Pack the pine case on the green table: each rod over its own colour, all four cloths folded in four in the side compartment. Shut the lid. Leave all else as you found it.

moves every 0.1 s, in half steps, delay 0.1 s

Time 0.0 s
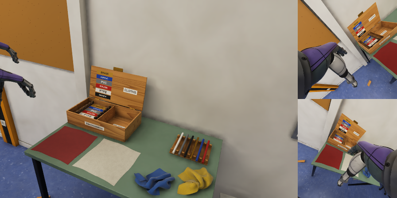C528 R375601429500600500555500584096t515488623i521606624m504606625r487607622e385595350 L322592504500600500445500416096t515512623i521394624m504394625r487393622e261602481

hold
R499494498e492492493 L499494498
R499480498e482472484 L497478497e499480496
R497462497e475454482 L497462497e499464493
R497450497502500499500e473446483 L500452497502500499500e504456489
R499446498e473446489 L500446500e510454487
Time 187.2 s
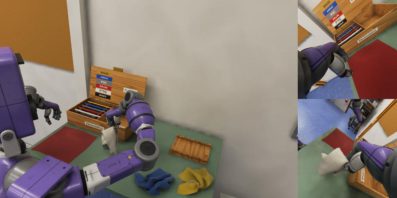C528 R463659467500600500408500540001t515534624i522549625m504550626r487547621e505633393 L379665490500600500460500408037t515479624i521427625m504427625r487426622e296628450

R491522482500500500500
R497526493
R501528502
R505526509
R506526511
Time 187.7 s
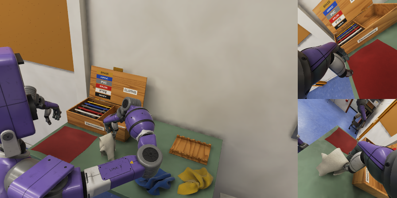C528 R462665463500600500408500540001t515534624i522549625m504550626r487547621e507637389 L379665490500600500460500408037t515479624i521427625m504427625r487426622e296628450

R505526509
R503524510
R503524510
R504526512
R506524511e498504504
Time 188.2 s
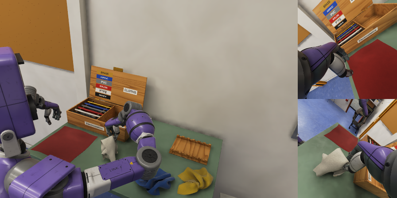C528 R463672466500600499408500540001t515534624i522549625m504550626r487547621e506640391 L379665490500600500460500408037t515479624i521427625m504427625r487426622e296628450

R503520507 Le499496498
R504514505
hold
hold
hold
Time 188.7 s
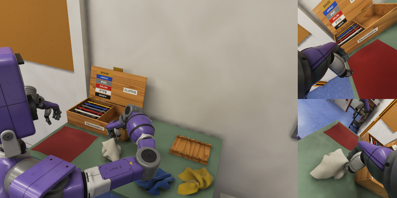C528 R464677468500600500408500540001t515534624i522549625m504550626r487547621e506641392 L379665490500600500460500408037t515479624i521427625m504427625r487426622e296627450

hold
R500500500
R500502500
R500508503
R500512503
R501512502
R501510502
R503510503
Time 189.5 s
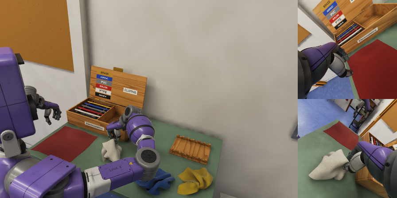C528 R464679468500600500408500540001t515534624i522549625m504550626r487547621e506642392 L379665490500600500460500408037t515479624i521427625m504427625r487426622e296627450

R501510504
R500512503
R501512502
R501512502502500499500
R500510503
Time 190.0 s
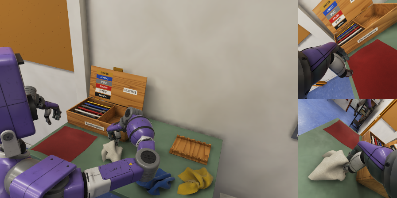C528 R464682469500600500408500540001t515534624i522549625m504550626r487547621e505644392 L379665490500600500460500408037t515479624i521427625m504427625r487426622e296627450

R500510503
R503512503
R503512503
R501512502
R500510503
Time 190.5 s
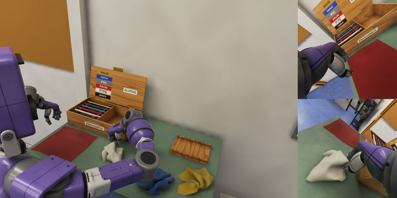C528 R465685470500600500408500540001t515534624i522549625m504550626r487547621e505645392 L379665490500600500460500408037t515479624i521427625m504427625r487426622e296627450

R500510503
R501510502
R501508502
hold
hold
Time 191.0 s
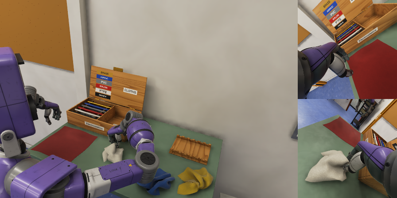C528 R465688470500600500408500540001t515534624i522549625m504550626r487547621e505646392 L379665490500600500460500408037t515479624i521427625m504427625r487426622e296627450

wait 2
Rt501511497i499495498m501497498r500502501
Rt500504498i499504500m500505499r500508501
Rt500494500i499514501m500514500r499520502
Rt500490500i499515500m500518501r499520500
Rt500488501i500517500m500514500r500515500
Rt500494501i500510500r501506499
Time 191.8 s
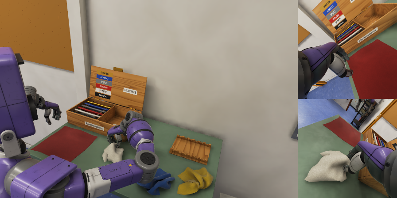C528 R465688470500600500408500540017t515530624i521560626m504563626r487564623e505646393 L379665490500600500460500408037t515479624i521427625m504427625r487426622e296627450

Rt500498500i500505500r501502499
hold
hold
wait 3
R500494500
R500486500
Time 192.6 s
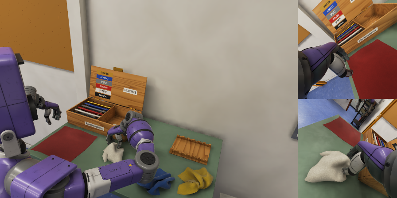C528 R465688470500600500408500540031t515524624i521570626m504570625r488570621e505646393 L379665490500600500460500408037t515479624i521427625m504427625r487426622e296627450

R500476500
R500470500
R501468502
R503468500498502501500
R505470496498504501500e503480497
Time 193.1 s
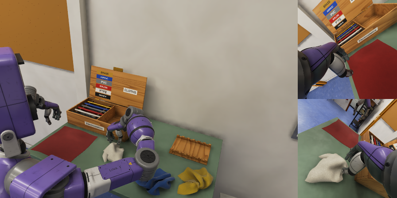C528 R465680470500600500408500540031t515524624i521570626m504570625r488570621e505644393 L379665490500600500460500408037t515479624i521427625m504427625r487426622e296627450

R509470492500506500500
R519466482500516500500
R531464468500524500500
R538466461500530500500
R539472459500532500500
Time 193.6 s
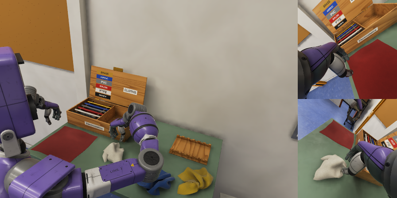C528 R470671465500600500415500553031t515524624i521570626m504570625r488570621e508639387 L379665490500600500460500408037t515479624i521427625m504427625r487426622e296627450

R541474459500532500500
R540476460500530500500
R532480466500526500500
R522486477498518501500
R511492488498508501500
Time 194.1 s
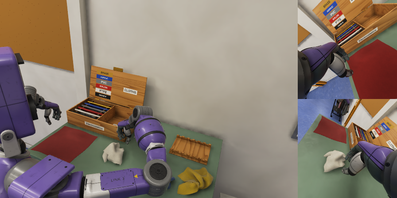C528 R480665455500600500432500574031t515524624i521570626m504570625r488570621e514637371 L379665490500600500460500408037t515479624i521427625m504427625r487426622e296627450

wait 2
R500500500500500500500
hold
B500503500
B500508500
B501514500
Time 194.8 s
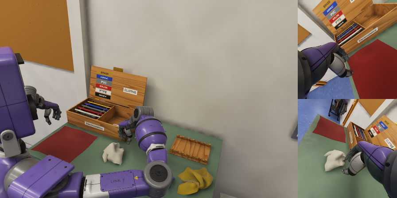C528 R481664454499600500434500575031t515524624i521570626m504570625r488570621e514636369 L379665490500600500460500408037t515479624i521427625m504427625r487426622e295627450

B501520500
B501525500
B501529499
B502532499
B502535500
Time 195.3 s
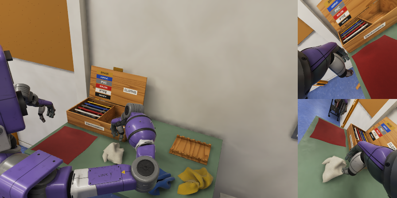C528 R469664460500600500434500575031t515524624i521570626m504570625r488570621e504636374 L368665496500600500460500408037t515479624i521427625m504427625r487426622e286627455

B502535500
B502536500
B502535500
B501534500
B501531499
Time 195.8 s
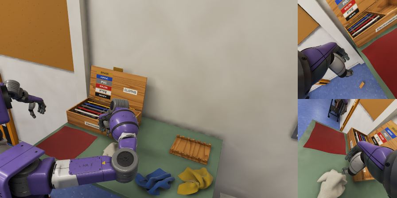C528 R452664469500600500434500575031t515524624i521570626m504570625r488570621e487636383 L350665505500600500460500408037t515479624i521427625m504427625r487426622e269627464

B502528499
B502523500
B501519500
B500513500
B500507500
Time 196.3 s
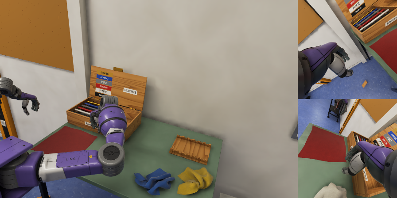C528 R441664475500600500434500575031t515524624i521570626m504570625r488570621e474636389 L339665511500600500460500409037t515479624i521427625m504427625r487426622e256627471

hold
hold
hold
hold
hold
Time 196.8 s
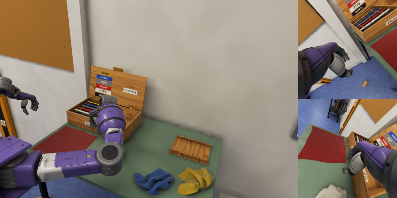C528 R440664475500600500434500575031t515524624i521570626m504570625r488570621e473636390 L338665511500600500460500409037t515479624i521427625m504427625r487426622e255627472

hold
hold
R496502498500506500500t500496500i500504500m500504500r500504500 L507502497
R490506498500514500500 L515506490
R485510497500524500500i500503500m500503500 L526508484
R482512497500530500500 L532510482
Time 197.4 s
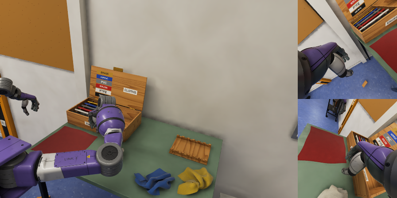C528 R439665475500600500438500578036t515521624i521572626m504573625r488573621e473636389 L340666510500600500459500409037t515479624i521427625m504427625r487426622e256627473

R479512496500532500500 L535512480
R479512496500532500500 L536514478500498500500
R479512496500532500500 L535512480
R479512496500534500500 L536512478
R479512496500532500500 L535512480
